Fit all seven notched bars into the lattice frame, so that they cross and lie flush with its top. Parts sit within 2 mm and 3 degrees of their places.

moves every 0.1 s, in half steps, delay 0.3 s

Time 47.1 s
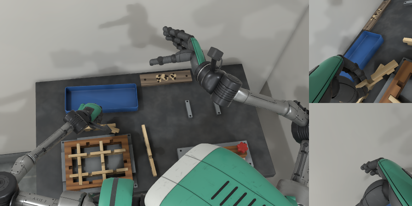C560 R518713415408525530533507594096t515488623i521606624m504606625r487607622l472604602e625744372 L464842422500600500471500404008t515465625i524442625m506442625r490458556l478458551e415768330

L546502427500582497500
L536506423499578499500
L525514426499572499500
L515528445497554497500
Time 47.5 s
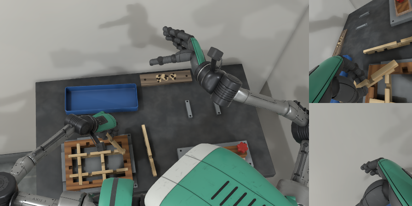C560 R518713415408525530533507594096t515488623i521606624m504606625r487607622l472604602e625744372 L477842410499600500424500435008t515465625i524442625m506442625r490458556l478458551e415767329

L508536463497534497500
L504528482497516500500
hold
hold
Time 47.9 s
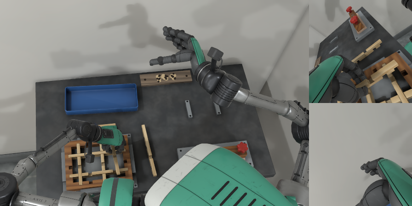C560 R518713415408525530533507594096t515488623i521606624m504606625r487607622l472604602e625744372 L483845397500600501402500479008t515465625i524442625m506442625r490458556l478458551e415769329

L501500499499500499500
hold
L499500499
hold
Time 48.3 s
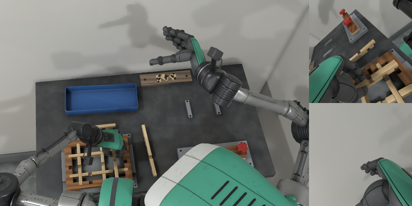C560 R518713415408525530533507594096t515488623i521606624m504606625r487607622l472604602e625744372 L483849394500600499401500486008t515465625i524442625m506442625r490458556l478458551e415771330

L500500500
L501508501499502504500
L500516503497502506500
L499518501
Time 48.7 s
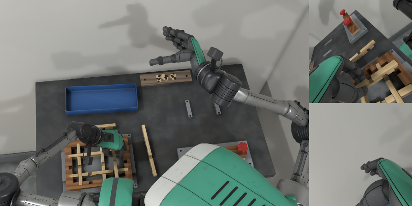C560 R518713415408525530533507594096t515488623i521606624m504606625r487607622l472604602e625744372 L483849394500600499401500486008t515465625i524442625m506442625r490458556l478458551e415771330

L499514501499500501500
L500508503
L500506503
L499504504504502493500
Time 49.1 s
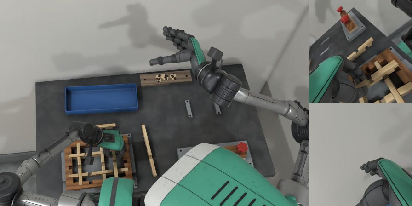C560 R518713415408525530533507594096t515488623i521606624m504606625r487607622l472604602e625744372 L483852394498600498401498487008t515465625i524442625m506442625r490458556l478458551e416773331

L499504504505504486500
L499506501505504480500
L499510499503504477500
L499510499503502483500
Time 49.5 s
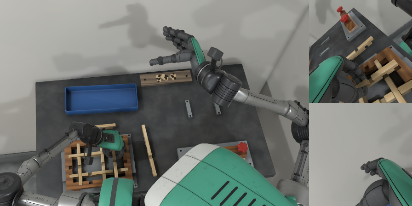C560 R518713415408525530533507594096t515488623i521606624m504606625r487607622l472604602e625744372 L483853395501600499401501488008t515465625i524442625m506442625r490458556l478458551e416774332

L500508500501502490500
L496506499t500490497r499499500
L490506499
L489506497500498500500
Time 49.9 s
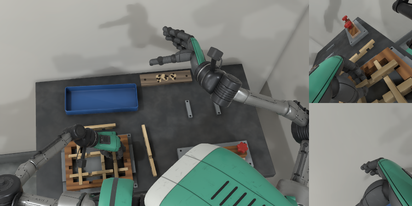C560 R518713415408525530533507594096t515488623i521606624m504606625r487607622l472604602e625744372 L483855395513599501401514490008t516465625i523442625m506443625r490458556l478458551e416775330

L490506496500496500500
L491504494500492503500
L494502494500490506500
L499502496499496516500
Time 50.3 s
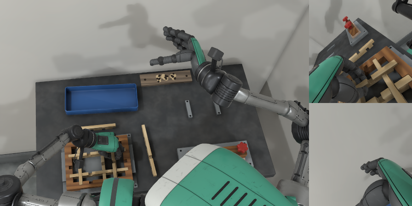C560 R519713415408525530533507594096t515488623i521606624m504606625r487607622l472604602e625744372 L482855395515599502402515490008t515465625i524442625m506442625r489457556l478458551e416774330

L504502499499502524500t500493498m499508497
L506504500499502524500
L504506501499500518500e504506513
L501504501499500510500
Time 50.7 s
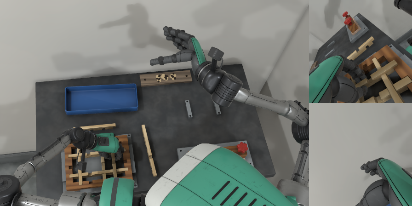C560 R519713415408525530533507594096t515488623i521606624m504606625r487607622l472604602e625744372 L481856395508600502401508486007t515463624i524441626m507441626r489457556l478458551e416773329

hold
L500500500
hold
Lt501493498i500504499m500505498
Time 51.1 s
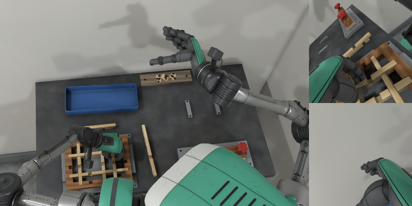C560 R518713415408525530533507594096t515488623i521606624m504606625r487607622l472604602e625744372 L482857395497600501401498486008t515464625i524441625m506442626r489457556l478458551e416774331

L499502501t500498499i500501499m500502499
Lt500501500i500499500m500499500
L499498499i500498500m500499500
L500488500t500502500i500498500m500498500
L500466500t500502500i500498500m500498500
L507444501t500506500i500495500m500494500r500501501l500501501
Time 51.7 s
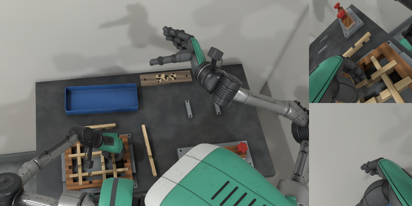C560 R518713415408525530533507594096t515488623i521606624m504606625r487607622l472604602e625744372 L482857395497600501401497486009t515465625i524441625m506441626r489457556l478458551e416774332

L538434507500498500500t500508500i500493500m500492499r500502504l500500503
L578440515499496499500m500494499r500501503l501502505
L606462520499494499500r500501506l501501503
L618486523499492499500l501502504
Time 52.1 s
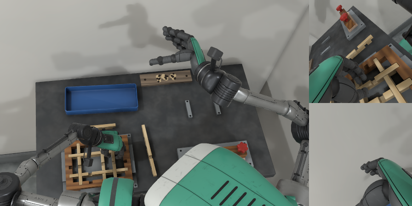C560 R518713415408525530533507594096t515488623i521606624m504606625r487607622l472604602e625744372 L482851395497600501401497486016t515468625i524437625m506437626r490457556l478459551e416771331

L615514523500492497500r500501505
L601532520500492497500r500500502e550564555
L565544511r500500502l500500502
L530546504
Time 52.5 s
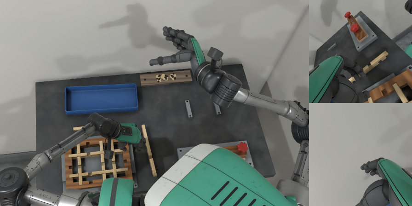C560 R518713415408525530533507594096t515488623i521606624m504606625r487607622l472604602e625744372 L498843398498600500401498483028t515474625i524432625m506432625r490459562l478460556e420781339

L507534498
hold
hold
hold
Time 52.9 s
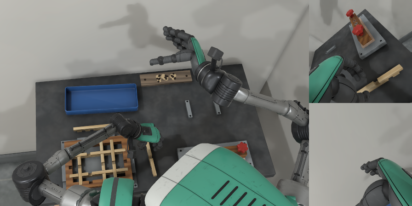C560 R519713415408525530533507594096t515488623i521606624m504606625r487607622l472604602e625744372 L516850402499600499402499479028t515475625i524432625m506432625r490460565l478461559e429791347

L500514503503498500500t500496500i500503500m500503500
L499528504504496499500t500494500i500505500m500505500
L499534504t500494500i500505500
L499528501t500495500i500505500m500505500
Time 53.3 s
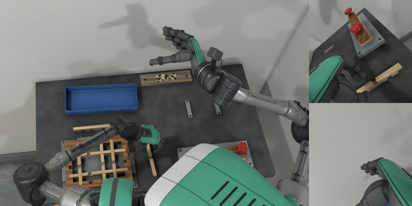C560 R518713415408525530533507594096t515488623i521606624m504606625r487607622l472604602e625744372 L516853402499600500402499479028t515475625i524432625m506432625r490460566l478461560e429792347

L500516500t500495500i500505500m500505500
Lt500495500i500505500m500505500
Lt500495500i500506500m500505500
L500496500t500499500i500504500m500503500
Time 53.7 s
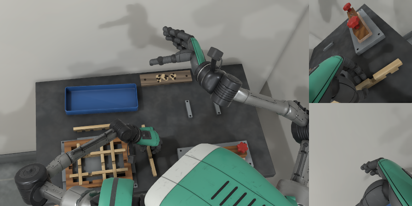C560 R518713415408525530533507594096t515488623i521606624m504606625r487607622l472604602e625744372 L516859403500600501403500477016t515468625i524437625m506437625r490460566l478461560e430794346

L500476500t501495498i499502499m500502499
L496454499500504500500t501489496i499503498m500503498r500500497l501499497
L476432493500522500500
L453426485500544500500t501490497i499505498m500505498r500500497
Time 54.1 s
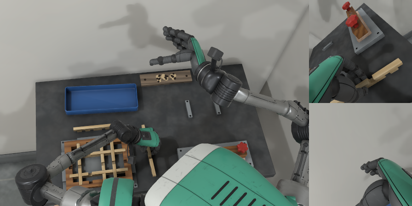C560 R518713415408525530533507594096t515488623i521606624m504606625r487607622l472604602e625744372 L516859402500600502403500477009t515466625i524442626m506441626r490460566l478461560e430794346

L432440478499562501500r500500497l501500498
L422464474499574501500l501500498
L416484474497580500500r500500497l500500498
L416494474497582500500r500499497l500500498
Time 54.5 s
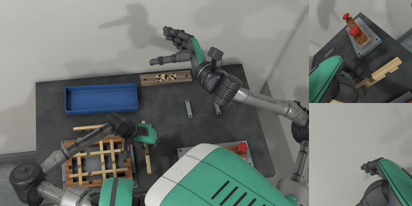C560 R518713415408525530533507594096t515488623i521606624m504606625r487607622l472604602e625744372 L511847401500600502400500491008t515464624i524441625m507441626r490460563l479460557e426788345

L416498474499582501500
L416500471499582501500r500499497l500499498
L416502471497580503500
L415504473497580503500
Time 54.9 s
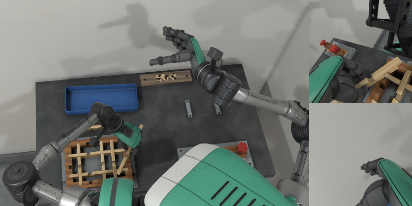C560 R518713415408525530533507594096t515488623i521606624m504606625r487607622l472604602e625744372 L495842395500600501410500543008t515464624i524441625m507441626r490459560l479460554e424784345

L419508474499578501500r500499499l500499499
L425516477500572503500
L445528482499554504500
L466536489497534503500
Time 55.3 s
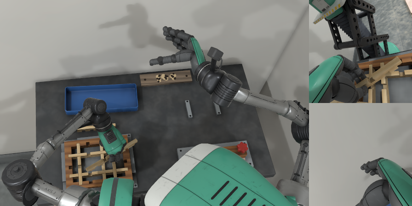C560 R518713415408525530533507594096t515488623i521606624m504606625r487607622l472604602e625744372 L478842390500600501447500585008t515464624i524441625m507441626r490459557l478459552e424783345

L486528495499516501500
hold
hold
hold
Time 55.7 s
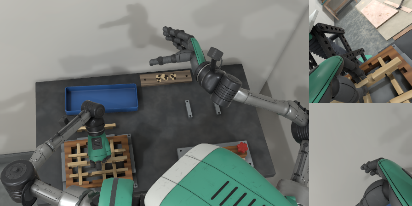C560 R518713415408525530533507594096t515488623i521606624m504606625r487607622l472604602e625744372 L467847386500600500483500599008t515464624i524441625m507441626r490458556l478458551e423783344

L503508500497498497500e501498504
L503518500496496493500
L501520501496498496500
L501516501
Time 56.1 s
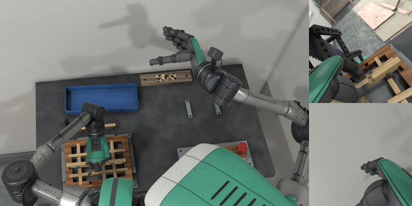C560 R518713415408525530533507594096t515488623i521606624m504606625r487607622l472604602e625744372 L466849385499600500485500599008t515464624i524441625m507441626r490458556l478458551e423783344

L503508500
L504508499500500500500
L506508500494500497500
L504510501484502496500
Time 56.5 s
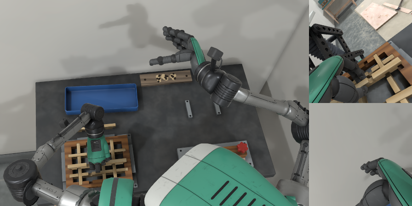C560 R518713415408525530533507594096t515488623i521606624m504606625r487607622l472604602e625744372 L467852386502600498484503599007t515464624i524442625m507441625r490458556l478458551e424784345

L500508503479504496500
L499508501479504496500
L500508500484502499500
L501508501492500500500e511502514
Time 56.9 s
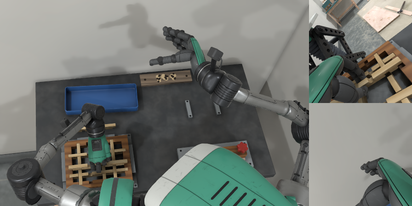C560 R518713415408525530533507594096t515488623i521606624m504606625r487607622l472604602e625744372 L468854386504599491485510598008t515464624i524441625m507441626r490458556l478458551e426786347

L500506506497502500500e507494515
L499506510t501491498m499506497r500499499e506494514
L496506510500498500500
L496504507500496500500
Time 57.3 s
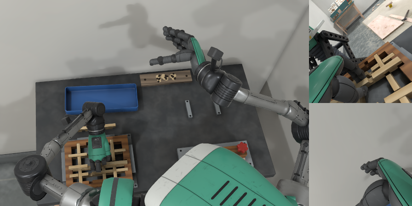C560 R518713415408525530533507594096t515488623i521606624m504606625r487607622l472604602e625744372 L468855386505598481486520597008t515464624i524441625m507441625r490458556l478458551e430789351

L496502507503494500500
L497500506506492500500
L499500499516496501500
L500500494524500501500
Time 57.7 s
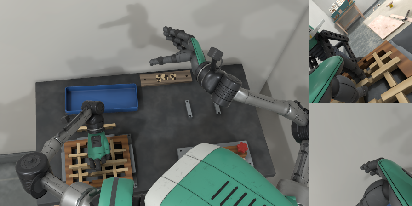C560 R518713415408525530533507594096t515488623i521606624m504606625r487607622l472604602e625744372 L467856387506598481486520597007t515464625i524441625m506441625r490457556l478458551e430788352

L501500493524502501500
L503500494518500501500
L501498496
L500500497503500500500
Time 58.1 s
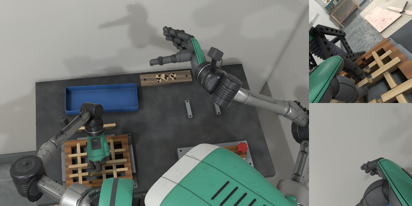C560 R518713415408525530533507594096t515488623i521606624m504606625r487607622l472604602e625744372 L467856387505600492484508598008t515464625i524441625m506441625r490457556l478458551e427786349

L501500499
hold
Lt500493498i500503500m500504499
L500502500t500498500i500501500m500501500
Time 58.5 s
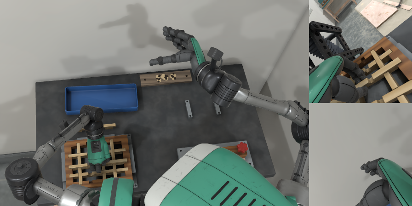C560 R518713415408525530533507594096t515488623i521606624m504606625r487607622l472604602e625744372 L467856387505600498484502599008t515464625i524442625m506442625r490457556l478458551e425784346

L500504500t500501500i500499500m500499500
L500500500t500501500m500498500
L500494500t500501500i500498500
L499478499t500502500i500497500m500497500
L499464499t500506500i500494500m500494500r500501501l500501501
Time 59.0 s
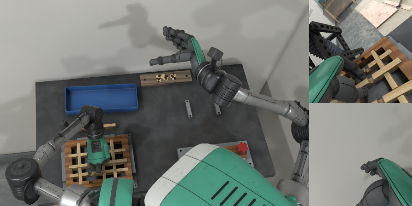C560 R518713415408525530533507594096t515488623i521606624m504606625r487607622l472604602e625744372 L467856387505600498484503599009t515466625i524441626m506441625r490457556l478458551e425784346

L499454499t500508499i500492500m500492500r500501502l500500503
L500456500i500495500m500494500r500502506l500501504
L500470500r500501504
L500488500t500501500l501502504
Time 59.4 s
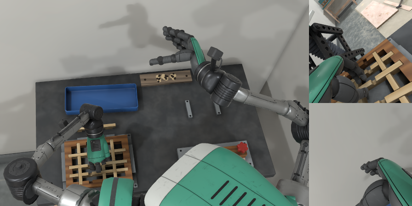C560 R518713415408525530533507594096t515488623i521606624m504606625r487607622l472604602e625744372 L467854387505600498484503599014t515468625i524439626m506439625r490457556l478458551e424783346

Lr500502503
Lr500502503l501501503
Li500499500r500500502l500500501
Lt515494500i501487501m500495502
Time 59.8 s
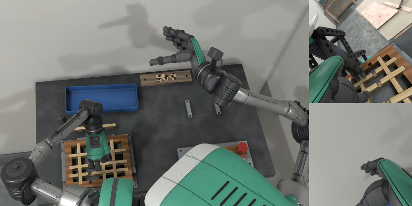C560 R518713415408525530533507594096t515488623i521606624m504606625r487607622l472604602e625744372 L467846387505600498484502599027t515475624i524432626m506432625r490459561l478460555e423780345

Lt539476492i502461496m500476504r499500515l500501504
Lt549457477i502439482m500443496r496478548l497494529
Lt535444462i501444474m498431482r492428551l487459545
Lt502443456i500466477m498447475r493398515l476426525
